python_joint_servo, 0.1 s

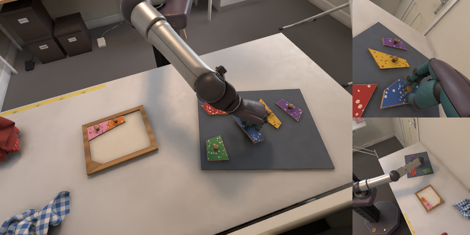R joints -11 81 59 41 -17 51 -67, 613 459 48, -1 15 -99, -7 99 15, 8, tips 15 34 124, 24 56 126, 6 57 125, -10 40 61, -21 39 56. Torso joints 648. Camera 982 320 614, -53 -17 -83, -17 98 -9
arm.servo_j([-0.197, 1.419, 1.021, 0.717, -0.300, 0.888, -1.178])
arm.gripper.move(0.008)
arm.move_thumb(0.015, 0.034, 0.124)
arm.move_index(0.024, 0.056, 0.126)
arm.move_middle(0.006, 0.057, 0.125)
arm.move_ring(-0.010, 0.040, 0.061)
arm.move_little(-0.021, 0.039, 0.056)
torso.move(0.648)

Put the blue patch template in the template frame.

arm.servo_j([-0.111, 1.322, 0.991, 0.909, -0.325, 0.714, -0.993])
arm.gripper.move(0.000)
arm.move_thumb(0.016, 0.042, 0.122)
arm.move_index(0.023, 0.051, 0.124)
arm.move_middle(0.006, 0.054, 0.124)
arm.move_ring(-0.010, 0.040, 0.060)
arm.move_little(-0.021, 0.040, 0.054)
